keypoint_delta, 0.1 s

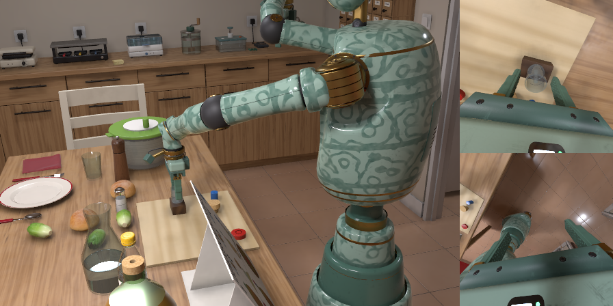R 191 310 1875, 0 100 0, 40 0 92, 110. L -194 708 1441, 0 100 -1, -27 1 96, 62. Base. Camera 1533, -1 37 93, 100 3 0

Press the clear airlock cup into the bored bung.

R500500500 L500500500510500462490500537 B500500500
